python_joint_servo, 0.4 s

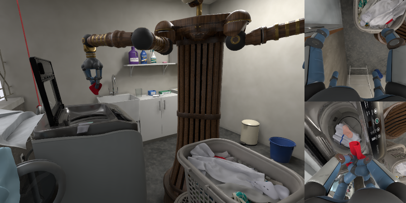R joints -7 89 85 114 89 96 2, 447 -631 1214, -1 1 -100, 34 94 1, 4, tips 0 -5 175, -16 0 150, 0 19 182, 25 0 113. L joints 79 96 -79 105 -81 99 -63, 590 523 1310, 0 0 -100, 0 -100 0, 195, tips 0 110 179, 110 0 179, 0 -110 179, -110 0 179. Torso joints 489. Camera 1308 103 1328, -91 -35 -22, -35 94 -4
right.servo_j([-0.114, 1.550, 1.484, 1.996, 1.549, 1.669, 0.040])
right.gripper.move(0.004)
right.move_thumb(0.000, -0.005, 0.175)
right.move_index(-0.016, 0.000, 0.150)
right.move_middle(0.000, 0.019, 0.182)
right.move_ring(0.025, 0.000, 0.113)
left.servo_j([1.383, 1.677, -1.372, 1.830, -1.416, 1.731, -1.101])
left.gripper.move(0.195)
left.move_thumb(0.000, 0.110, 0.179)
left.move_index(0.110, 0.000, 0.179)
left.move_middle(0.000, -0.110, 0.179)
left.move_ring(-0.110, 0.000, 0.179)
torso.move(0.489)

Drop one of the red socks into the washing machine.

right.servo_j([0.021, 1.494, 1.557, 1.881, 1.642, 1.610, 0.024])
right.gripper.move(0.000)
right.move_thumb(0.000, 0.000, 0.173)
right.move_index(-0.019, 0.000, 0.146)
right.move_middle(0.000, 0.006, 0.176)
left.servo_j([1.382, 1.678, -1.372, 1.827, -1.415, 1.732, -1.102])
torso.move(0.488)
